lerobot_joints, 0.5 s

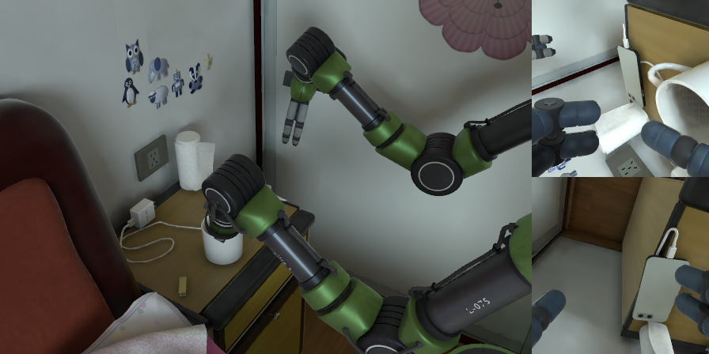R joints -11 40 92 -41 -108 -118, 688 -173 162, 17 4 -98, -36 93 -3, 82, tips 0 -50 145, 12 49 146, -12 49 147. L joints 5 24 108 18 -109 -76, 639 121 152, 36 -80 -48, 17 56 -81, 27, tips 0 23 130, 12 -21 131, -12 -21 131. Torso joints 275. Camera 128 825 827, 44 -69 -58, -84 -54 -1
{"right_j1.pos": -11.0, "right_j2.pos": 40.1, "right_j3.pos": 91.6, "right_j4.pos": -41.3, "right_j5.pos": -107.5, "right_j6.pos": -118.3, "right_grip.pos": 65, "right_thumb_x.pos": 0.0, "right_thumb_y.pos": -50.5, "right_thumb_z.pos": 145.1, "right_index_x.pos": 11.5, "right_index_y.pos": 48.5, "right_index_z.pos": 146.5, "right_middle_x.pos": -11.5, "right_middle_y.pos": 48.9, "right_middle_z.pos": 146.9, "left_j1.pos": 4.8, "left_j2.pos": 23.9, "left_j3.pos": 107.9, "left_j4.pos": 17.6, "left_j5.pos": -109.0, "left_j6.pos": -76.2, "left_grip.pos": 21, "left_thumb_x.pos": 0.0, "left_thumb_y.pos": 22.6, "left_thumb_z.pos": 129.9, "left_index_x.pos": 11.5, "left_index_y.pos": -21.4, "left_index_z.pos": 131.0, "left_middle_x.pos": -11.5, "left_middle_y.pos": -21.3, "left_middle_z.pos": 130.6, "t1.pos": 275.2}

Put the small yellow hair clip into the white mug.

{"right_j1.pos": -10.3, "right_j2.pos": 38.4, "right_j3.pos": 95.1, "right_j4.pos": -41.0, "right_j5.pos": -107.1, "right_j6.pos": -120.7, "right_grip.pos": 65, "right_thumb_x.pos": 0.0, "right_thumb_y.pos": -50.9, "right_thumb_z.pos": 145.1, "right_index_x.pos": 11.5, "right_index_y.pos": 49.4, "right_index_z.pos": 146.4, "right_middle_x.pos": -11.5, "right_middle_y.pos": 49.3, "right_middle_z.pos": 146.9, "left_j1.pos": 3.2, "left_j2.pos": 30.6, "left_j3.pos": 97.3, "left_j4.pos": -2.7, "left_j5.pos": -103.6, "left_j6.pos": -114.6, "left_grip.pos": 21, "left_thumb_x.pos": 0.0, "left_thumb_y.pos": 22.6, "left_thumb_z.pos": 129.9, "left_index_x.pos": 11.5, "left_index_y.pos": -21.5, "left_index_z.pos": 130.9, "left_middle_x.pos": -11.5, "left_middle_y.pos": -21.4, "left_middle_z.pos": 130.5, "t1.pos": 275.2}
